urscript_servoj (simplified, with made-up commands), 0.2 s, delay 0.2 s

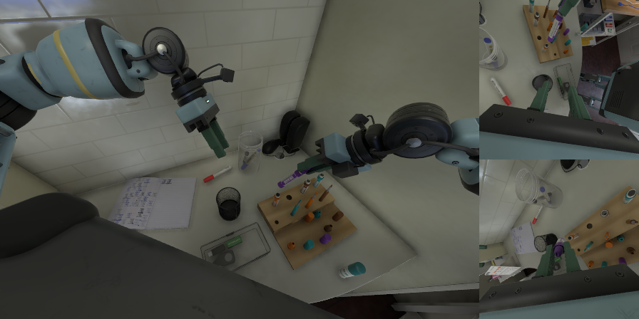R joints 130 40 -104 111 -76 48 -128, 490 -55 244, 13 54 -83, 29 -82 -49, 20. L joints 128 54 -92 111 -55 74 163, 433 156 305, -16 -51 -84, -92 -22 31, 36. Torso joints 417. Base. Head 19 48. Camera 183 26 572, 63 22 -74, 32 -95 0
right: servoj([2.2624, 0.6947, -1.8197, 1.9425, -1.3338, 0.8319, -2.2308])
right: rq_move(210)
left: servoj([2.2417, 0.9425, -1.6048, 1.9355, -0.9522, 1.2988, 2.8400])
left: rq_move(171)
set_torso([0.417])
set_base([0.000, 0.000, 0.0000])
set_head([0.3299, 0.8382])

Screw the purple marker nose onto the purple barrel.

right: servoj([2.1721, 0.8467, -1.7060, 2.0245, -1.1960, 0.6887, -2.2412])
right: rq_move(255)
left: servoj([2.1410, 0.9892, -1.5326, 1.9300, -0.7741, 1.1369, 2.8353])
set_base([0.000, 0.000, -0.0001])
set_head([0.3273, 0.8367])
